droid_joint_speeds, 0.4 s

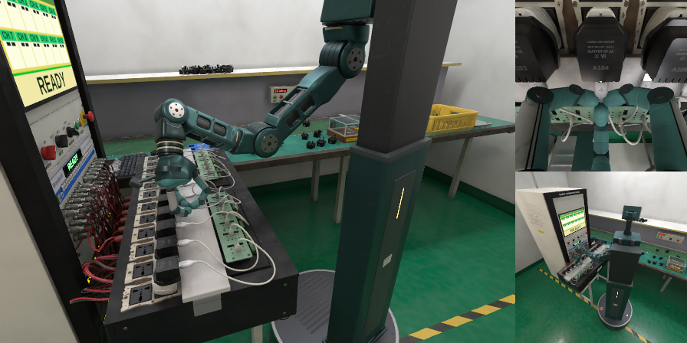R joints -80 47 73 32 -102 145, 103 514 164, -7 -20 -98, 66 -74 11, 6, tips 0 -12 136, 10 6 136, -8 5 135. Torso joints 630. Base. Camera -482 729 540, 74 -54 -41, -60 -80 -2

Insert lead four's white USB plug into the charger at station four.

[0.01, 0.05, -0.09, 0.00, 0.03, -0.03, 1.00, 0.000, -0.005, 0.006, 0.009, 0.006, 0.007, -0.006, 0.002, 0.006, 0.000, 0.000, 0.000, 0.000]
